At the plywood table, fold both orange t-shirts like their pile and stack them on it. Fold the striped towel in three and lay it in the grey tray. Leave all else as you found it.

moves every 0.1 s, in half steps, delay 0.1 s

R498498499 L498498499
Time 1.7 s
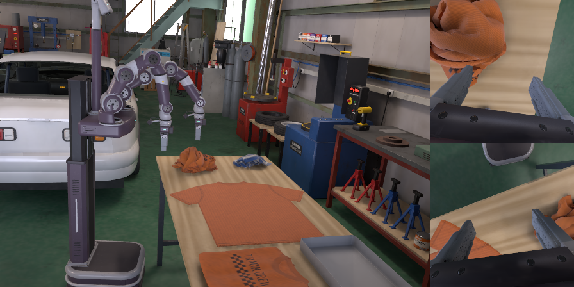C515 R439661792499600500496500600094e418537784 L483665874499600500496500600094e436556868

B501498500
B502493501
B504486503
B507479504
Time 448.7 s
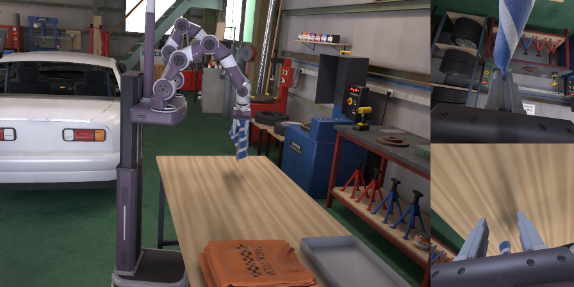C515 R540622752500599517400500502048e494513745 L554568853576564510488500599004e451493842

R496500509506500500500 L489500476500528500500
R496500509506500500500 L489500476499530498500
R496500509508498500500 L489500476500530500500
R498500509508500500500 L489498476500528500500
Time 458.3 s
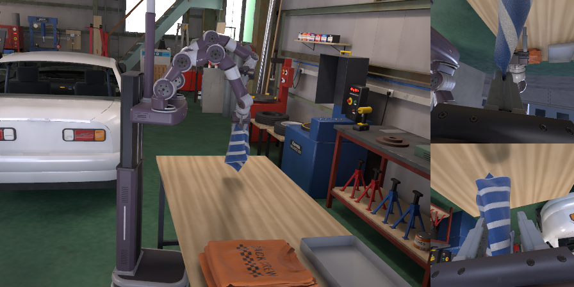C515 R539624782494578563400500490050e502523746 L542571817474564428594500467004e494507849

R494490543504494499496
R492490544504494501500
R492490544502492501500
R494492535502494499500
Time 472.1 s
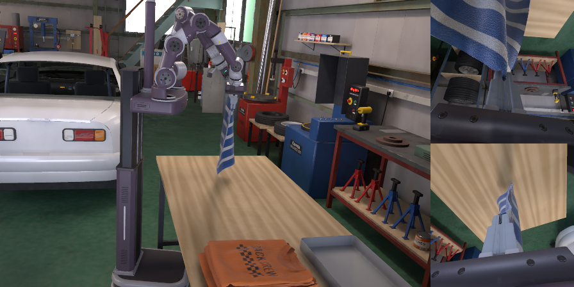C515 R529593773500597523400500501003e480489752 L534572819559580513487493599004e455478836

hold
hold
R496498501 L496498501500498500500
hold
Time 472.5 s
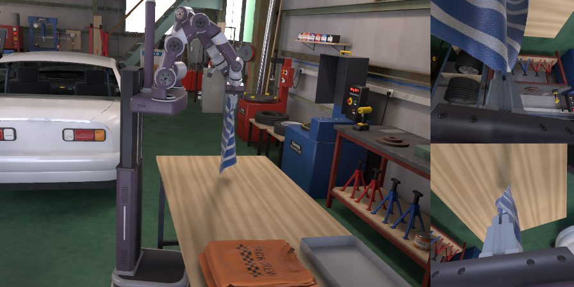C515 R529593773500597523400500501003e480489752 L534572819559580513487493599004e455478836

hold
hold
hold
R498498501
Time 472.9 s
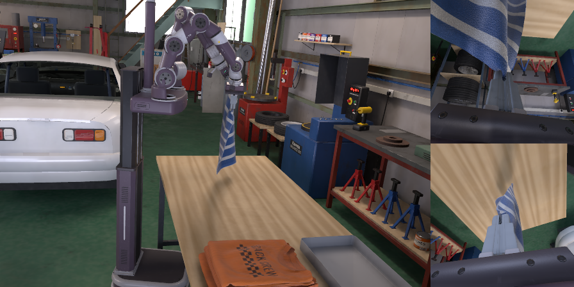C515 R529593773500597523400500501003e480489752 L534572819559580513487493599004e455478836

hold
hold
hold
hold
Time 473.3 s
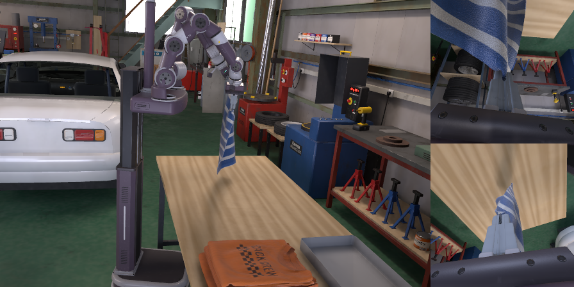C515 R529593773500597523400500501003e480489753 L534572819559580513487493599004e455478836

hold
hold
hold
hold
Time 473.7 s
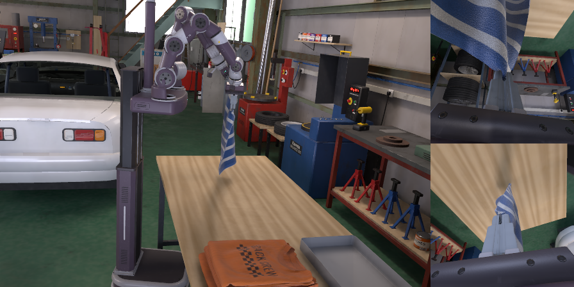C515 R529593773500597523400500501003e480489753 L534572819559580513487493599004e455478836

hold
hold
hold
hold
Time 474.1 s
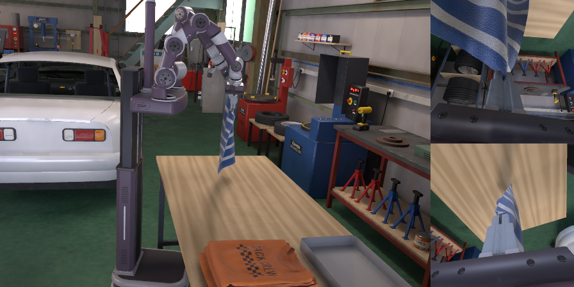C515 R529593773500597523400500501003e480489753 L534572819559580513487493599004e455478836

hold
hold
hold
hold
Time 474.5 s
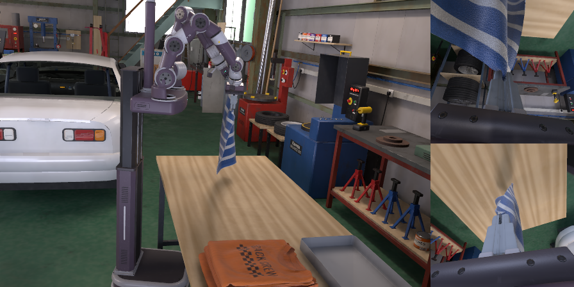C515 R529593773500597523400500501003e480489753 L534572819559580513487493599004e455478836

hold
hold
hold
hold
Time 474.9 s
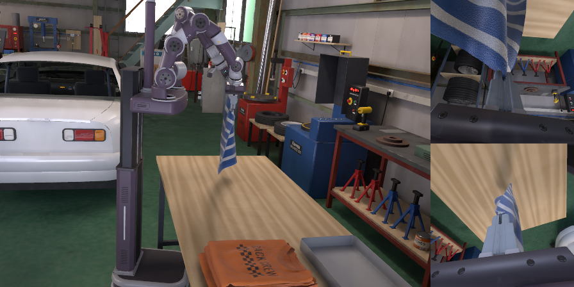C515 R529593773500597523400500501003e480489753 L534572819559580513487493599004e455478836

hold
hold
hold
hold
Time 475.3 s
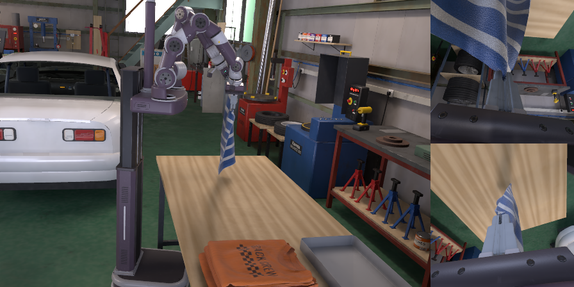C515 R529593773500597523400500501003e480489753 L534572819559580513487493599004e455478836

hold
hold
hold
hold
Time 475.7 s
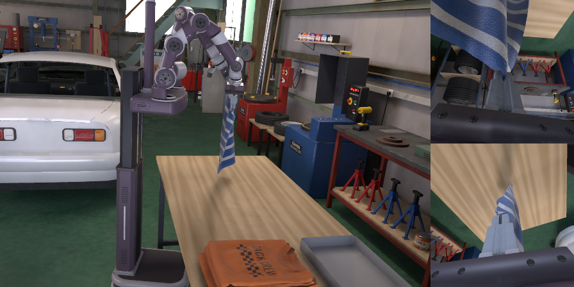C515 R529593773500597523400500501003e480489753 L534572819559580513487493599004e455478836

R497498497498500499500 L498502499499494502500
R494496493496502499500 L495508497495486504500
R493494492496502499500 L493512496493480506500
R495494489496500499500 L491512496492476507500
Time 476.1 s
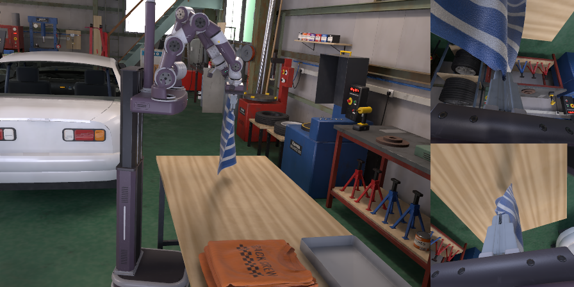C515 R529593773500597522400500501003e479488753 L534572819557581514484494598004e457478835

R494494487494500502500 L493514496492474509500
R492494488494502502500 L491514498490474509500
R493494490494502500500 L491514498490474507500
R493496492494500500500 L491512498492474507500
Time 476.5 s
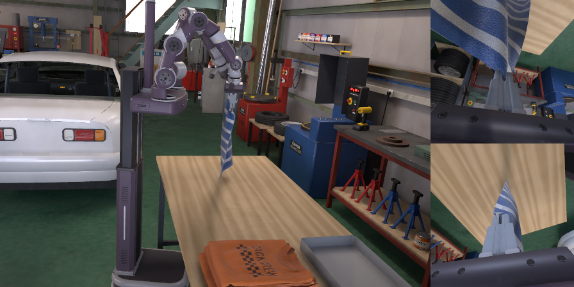C515 R528592770500598518400500502003e478487752 L533576818548585519464499593004e461479832

R491496492494500500500 L491512496492476509500
R493494490496502499500 L491512498490474509500
R493494490496502499500 L491510498490474507500
R493496492494502502500 L491510498490474507500
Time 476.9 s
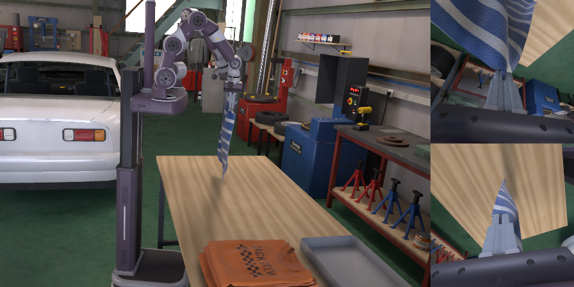C515 R527591768501599514400500502003e476487752 L531579818539590522446502584004e465480830

R492496494494500502500 L489510499490474509500
R492496494496500499500 L492510500492474509500
R492496494496502499500 L492510500492476507500
R492496494496502499500 L491510498489476505500
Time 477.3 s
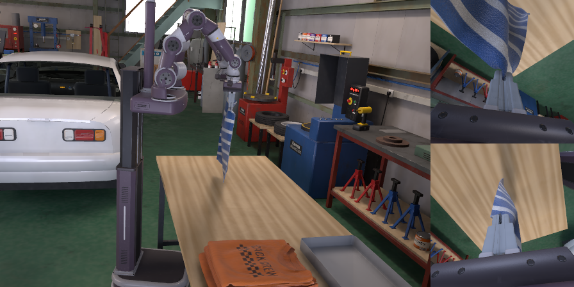C515 R526590766500599510400500502003e475486752 L530582817528593522430504572004e468481829

R493496496496500499500 L489510499487474506500
R493496496496500501500 L490508501488474508500
R494496495496500501500 L492508500490474507500
R494498493 L494508500489476505500
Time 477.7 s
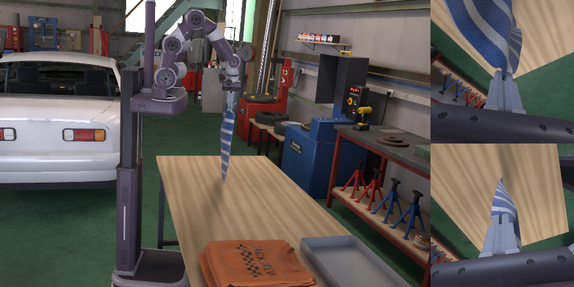C515 R525590765500600507400500503003e474485752 L528584817520596519418506557004e471482829

R492498494496502499500 L492508500489476505500
R493496496 L492506500490474507500
R493496496496500501500 L492506502488474508500
R493496496496500501500 L492506502487474506500
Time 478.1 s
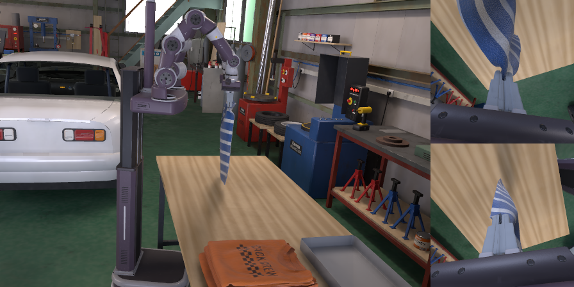C515 R524590764501600505400500504003e473485752 L527586817512598514408505539004e473483829

R493496498496502499500 L492506502489474505500
R493498498 L492506502490476507500
R493498498498500501500 L492506502490476507500
R493498496496500501500 L492504502489476505500
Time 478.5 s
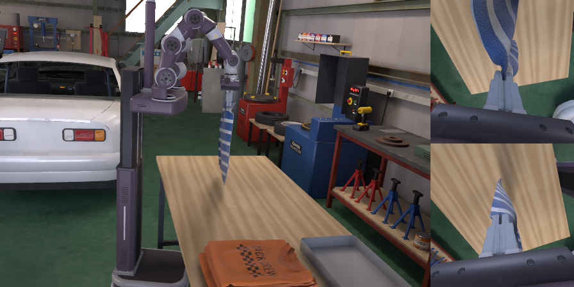C515 R523589763500600502400500504003e472485753 L526588817506600508403504523004e475483831

L492502502491480505500
R496498499498502499500 L494502502493484504500
hold
R496498501500500500500
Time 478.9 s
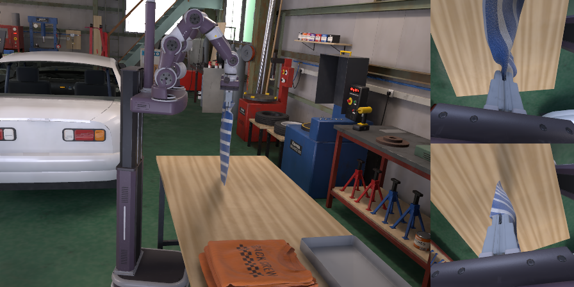C515 R522589762500600500400500505003e472485753 L525589818500600500400500505004e477484832

hold
R498498499
hold
hold
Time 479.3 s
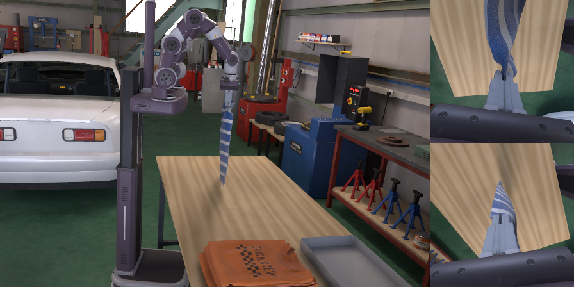C515 R522589762500600500400500504003e472484753 L525589818500600500400500505004e477484832

L496498501
L494498502
hold
hold
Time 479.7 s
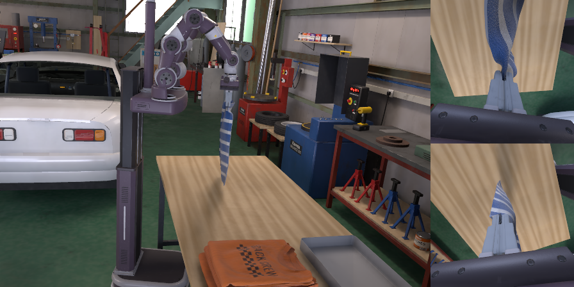C515 R522589762500600500400500504003e472484753 L525589818500600500400500505004e476483832

hold
hold
L498500501 B499497501
B498489505
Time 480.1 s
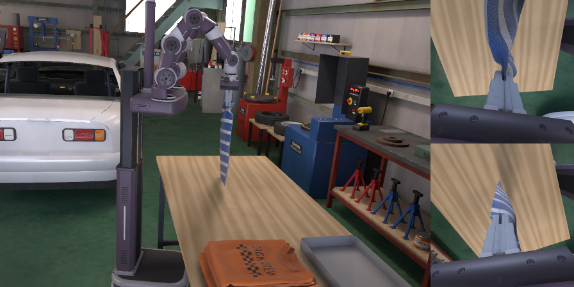C515 R522589762500600500400500504003e472485753 L525589818500600500400500505004e476484832

B496478511
L495496491 B494468516
B491458519
B490450523
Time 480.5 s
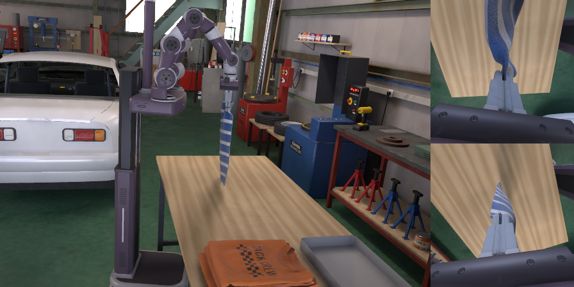C515 R522589760500600499400500502003e471484745 L523590816500600499400500502004e473484825

B489444527
B489439529
B488437530
B488436530
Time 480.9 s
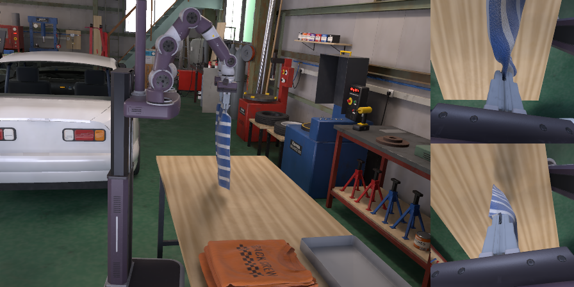C515 R519589742500600500400500495003e470484725 L516589798500600500400500495004e466484804

B489437529
B489440528
B490446526
B491452523
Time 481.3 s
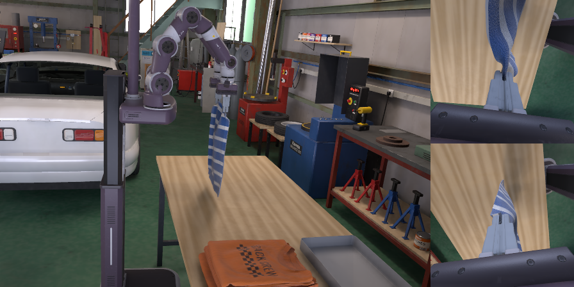C515 R517589720500600500401500485003e470485702 L509589776500600500401500485004e459484780

B492460519
B494470515
B496481509
B498491504
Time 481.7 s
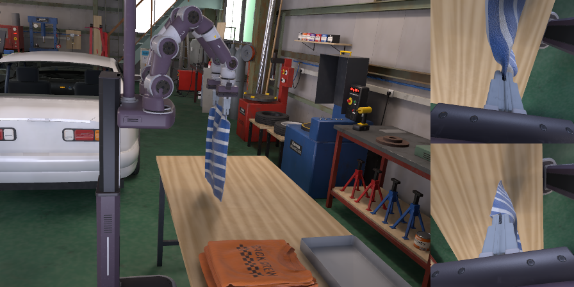C515 R518589707500600500402500479003e471485687 L506589762500600500402500479004e455484764

hold
hold
hold
hold
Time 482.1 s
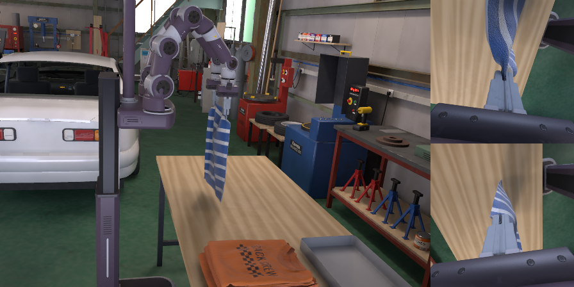C515 R518589707500600500402500478003e472485685 L506589762500600500402500478004e455484762

hold
hold
hold
hold
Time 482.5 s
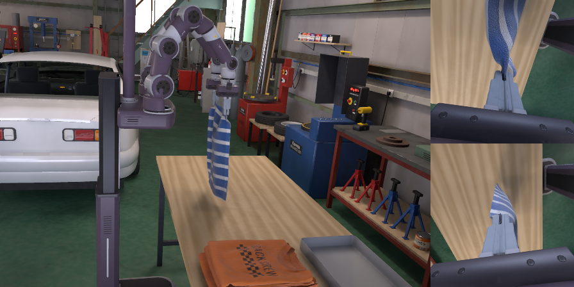C515 R518589707500600500402500478003e472484684 L506589761500600500402500478004e455484762

hold
hold
R489496497 L487496499
R480494495 L477494498
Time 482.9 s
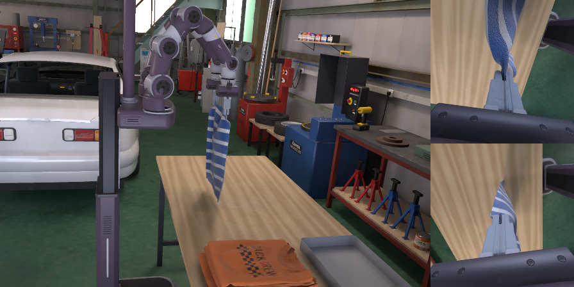C515 R518589707500600500402500478003e472485684 L506589762500600500402500478004e455484762

R469494494 L468494499
R465498494500498500500 L462498498500498500500
R464500492 L460500499
R464500492 L462500498
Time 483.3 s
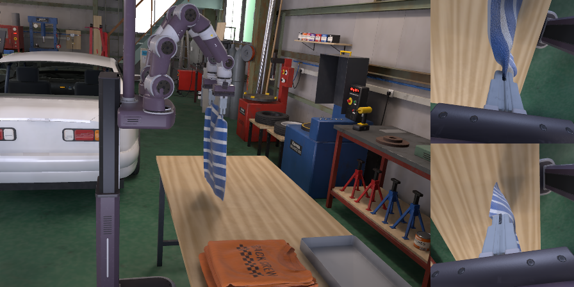C515 R513589706501600500402501478003e467483683 L501589761500600500402500478004e450482762

R467500493 L464500498
R467502493 L462500498500498500500
R464502492501498502500 L462500497
R464502490 L463502494
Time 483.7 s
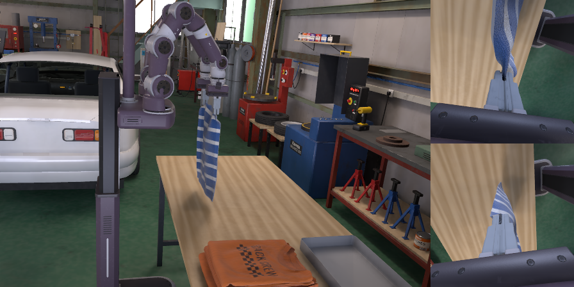C515 R505589704501600500403501478003e463482681 L492589761500600500403500477004e444480762

R464502490 L463502494
R464502490 L463502494
R466504489 L463504494
R466506489e486492494 L463506494
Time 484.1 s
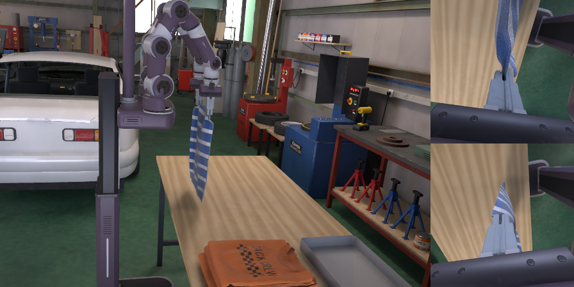C515 R498590702500600500403500477003e458480679 L484590760501600500403501477004e439479762

R464506490 L463506494
R466506489 L467506495
R472506489 L472506496
R481504493 L480504495
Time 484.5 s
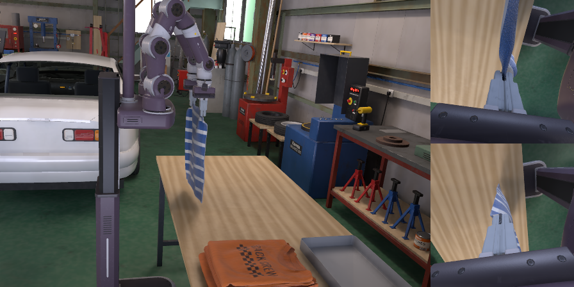C515 R490592700500600500403500477003e454479677 L476592759500600500403500477004e434478762

R491502496 L489502497
hold
R500498500
hold
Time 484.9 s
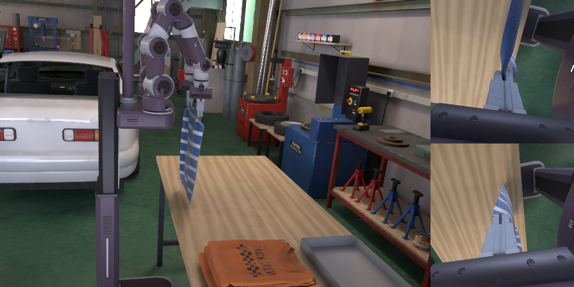C515 R488592699500600500403500477003e453479676 L473592758500600500403500477004e433478762

hold
hold
R500502500 L500500500
R500504500 L500502500
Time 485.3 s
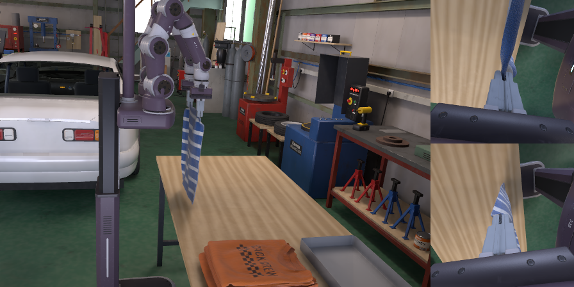C515 R488592699500600500403500477003e453479676 L474592758500600500403500477004e433478762

L500502500
hold
hold
hold
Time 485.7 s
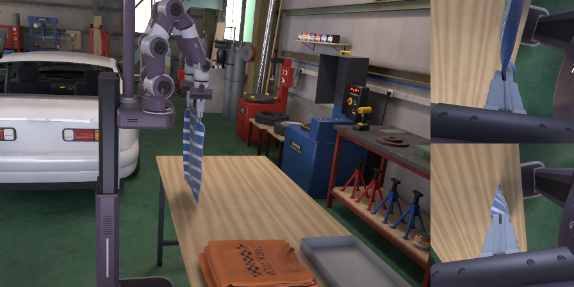C515 R488593699500600500403500477003e453479677 L474593758500600500403500477004e433478762

hold
hold
L500500500
hold
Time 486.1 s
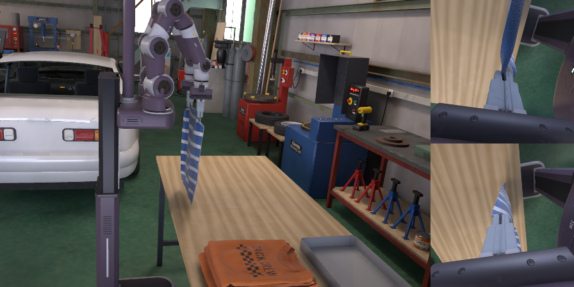C515 R488593699500600500403500477003e453479677 L474593758500600500403500477004e433478762

hold
hold
hold
hold
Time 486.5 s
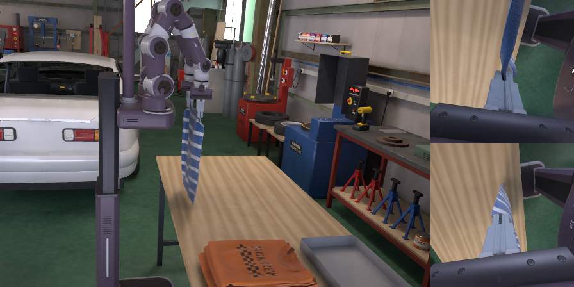C515 R488593699500600500403500477003e453479677 L474593758500600500403500477004e434478762

hold
hold
hold
hold
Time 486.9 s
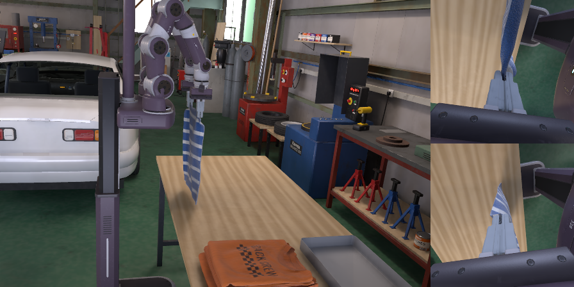C515 R488593699500600500403500477003e453479677 L474593758500600500403500477004e434478762

hold
hold
hold
hold
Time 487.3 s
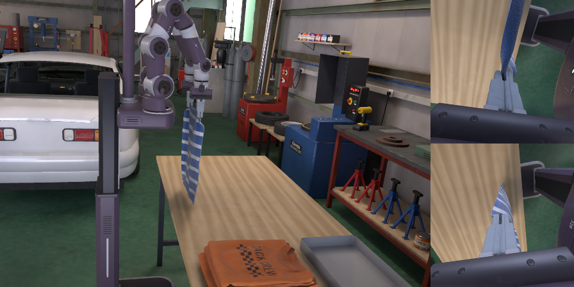C515 R488593699500600500403500477003e453479677 L474593758500600500403500477004e434478762

hold
hold
hold
hold
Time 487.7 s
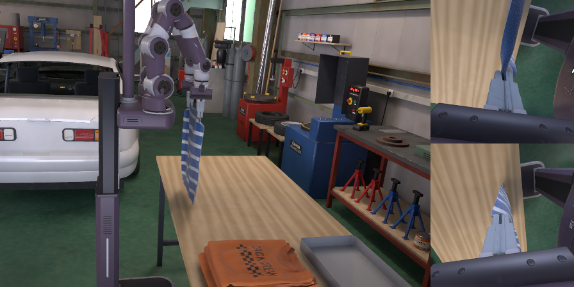C515 R488593699500600500403500477003e453479677 L474593758500600500403500477004e434478762

hold
hold
hold
hold
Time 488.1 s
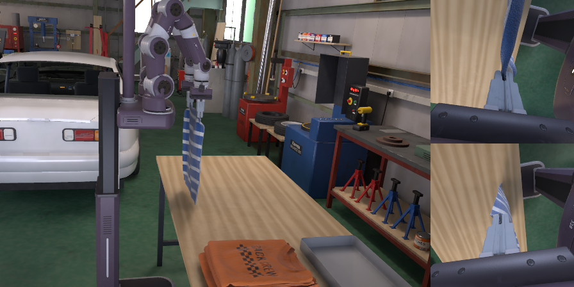C515 R488593699500600500403500477003e453479677 L474593758500600500403500477004e434478762

hold
hold
hold
hold
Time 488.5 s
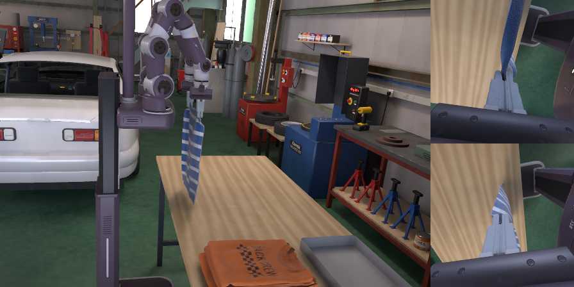C515 R488593699500600500403500477003e453479677 L474593758500600500403500477004e434478762

hold
hold
R502514499 L502512499
R508528500 L508528500
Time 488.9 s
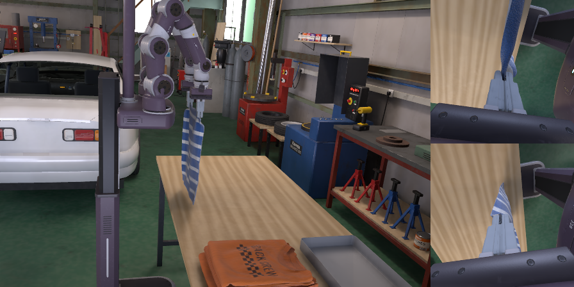C515 R488593699500600500403500477003e453479677 L474593758500600500403500477004e434478762

R517538501 L517538501
R524540505 L526540505500498500500
R534536509 L534536509e556524498
R543532511 L541532511
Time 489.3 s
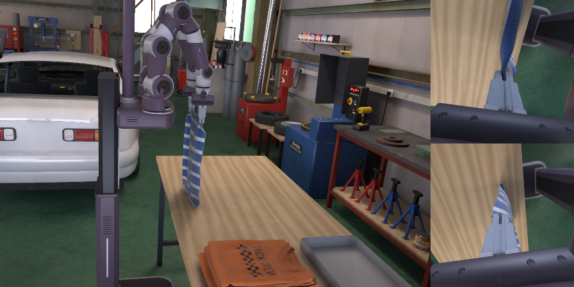C515 R491601699500600500403500477003e462482682 L477601759500600500403500477004e445481761

R545530510 L543530511
R542530509 L543530511
R540532509 L543530511
R540532509 L540532509
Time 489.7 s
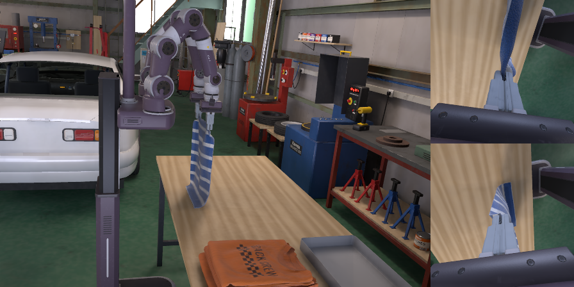C515 R501608702499600500403499477003e474488687 L487608761500600500403499476004e457487762

R540532509499500498500 L540532509
R538532510 L540532509
R538532510 L538532510
R538532510 L538532510
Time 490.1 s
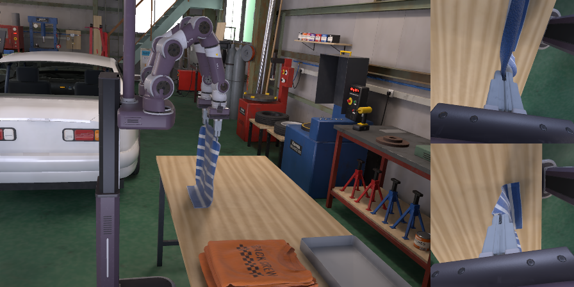C515 R510616704500600500403499477003e484495691 L496616763499600500403499476004e468494763

R538534510501500498500 L538532510501500498500
R538534510501500496500 L538532510
R538532510501500496500 L538534508501500496500
R538532510 L538534508
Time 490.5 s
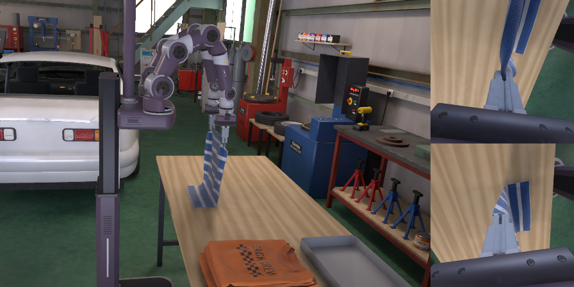C515 R519624706501600500403501477003e492503694 L505624766500600500403500477004e477502764

R538534508501500496500 L536534510501500496500
R538534508 L538534510501498496500
R536534510501500496500 L538534510501498496500
R538534510 L538534510501500496500
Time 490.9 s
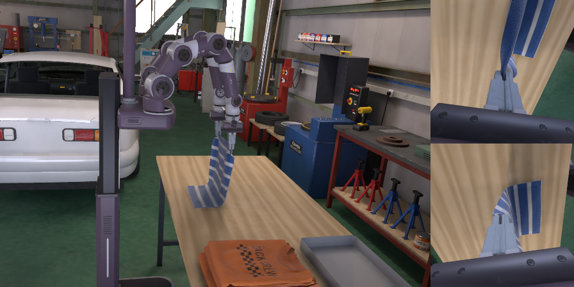C515 R528632708502600500403502477003e499511696 L514632768502600501403502476004e484510766

R538534510503498495500 L538534508501500496500
R538534508 L538534508501500496500
R536536508501500496500 L538534510503500495500
R536536510500500494500 L536534510502500493500
